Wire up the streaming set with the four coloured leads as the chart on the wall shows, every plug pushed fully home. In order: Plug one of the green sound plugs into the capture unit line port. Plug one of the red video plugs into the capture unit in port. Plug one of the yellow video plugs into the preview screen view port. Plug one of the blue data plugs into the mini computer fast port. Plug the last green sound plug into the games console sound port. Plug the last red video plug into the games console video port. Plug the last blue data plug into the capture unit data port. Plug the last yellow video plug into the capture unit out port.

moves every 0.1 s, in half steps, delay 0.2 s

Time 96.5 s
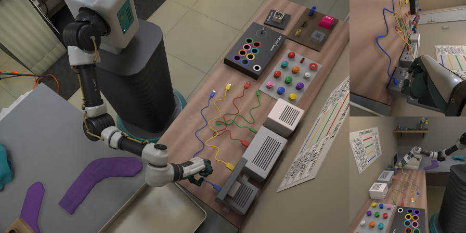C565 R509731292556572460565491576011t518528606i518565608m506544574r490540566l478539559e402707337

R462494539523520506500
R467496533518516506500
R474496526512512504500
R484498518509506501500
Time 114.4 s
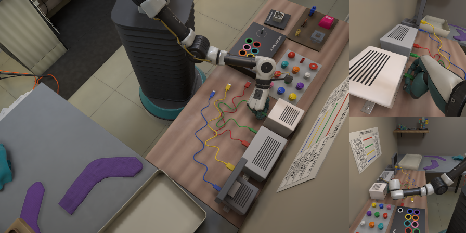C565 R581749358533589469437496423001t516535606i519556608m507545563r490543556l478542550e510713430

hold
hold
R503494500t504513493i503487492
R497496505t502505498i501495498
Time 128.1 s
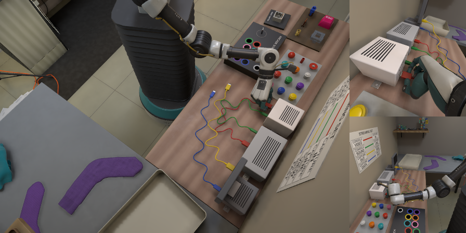C565 R586748370532590471440496420007t516532606i520562609m507545563r490543556l478542551e513713437

R509494498
R509494498
R509494498
R510494497499502498500
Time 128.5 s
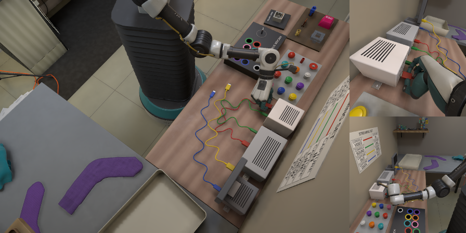C565 R586748370532590470439496421007t515532606i520562609m507545563r490543556l478542551e514712437

R510494497
R511494498
R513494497
R513494497499500498500
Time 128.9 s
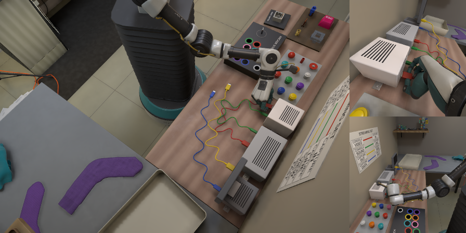C565 R587748369532590470438496422007t515532606i519562609m507545563r490543556l478542551e514712437

R512494495499502498500t506516492i502481488
hold
R510494497
R510494497
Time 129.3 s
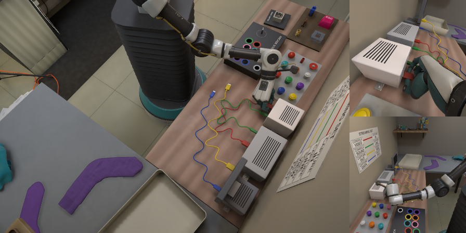C565 R588748369532590469437496422007t516532606i519562609m507545563r490543556l478542551e516711436

R510494497499502498500
R512494495
R513494494499502498500
R515494493
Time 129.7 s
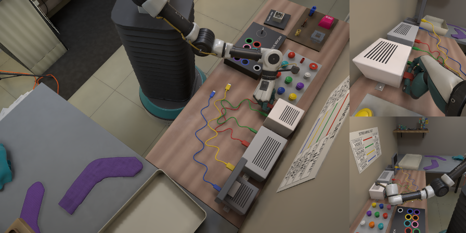C565 R588748369532589468436496423007t516532606i519562609m507545563r490543556l478542551e516710436

Rt503516491i502482489
R513494491499500498500
hold
hold
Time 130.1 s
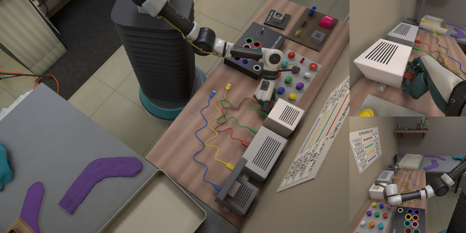C565 R589748368532589468436496424007t515532606i520562609m507545563r490543556l478542551e517709436

hold
R502496499t502508496i500490495
R495498504t501500500i500499500
R494498505t500498501i500502500
R494496505t499495500i500504500
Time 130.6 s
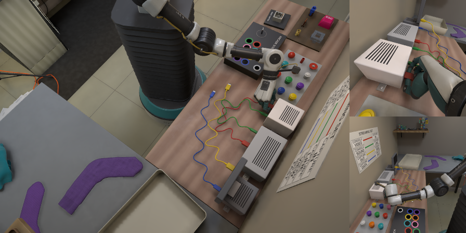C565 R589748368532589468435496424007t515532606i520562609m507545563r490543556l478542551e517709436

R492486507t499495501i500504500
R488474510t499497500
R479466518t501500500i499502500m500499505r500500503l501498503
R468466525t502500500i498501499m500498507r500499504l501497504
